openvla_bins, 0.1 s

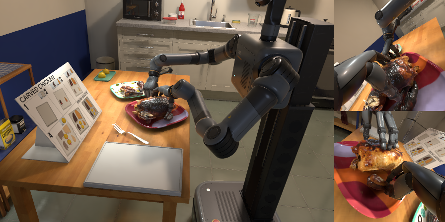R -76 -60 1424, 8 94 33, -47 33 -82, 1, tips 16 34 123, 25 58 124, 6 45 64, -14 43 56. L -14 -46 1281, -25 66 71, 49 72 -50, 96, tips 17 13 122, 29 -106 124, 6 -107 125, -18 -107 121. Base. Camera 1411, 5 -88 -48

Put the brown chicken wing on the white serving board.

128 125 129 128 128 128 0 128 125 130 128 131 130 128 128 128 128 128 128 128 128 128 128 128 128 254 128 128 128 128 128 128 128 128 128 128 128 128 128 128 128
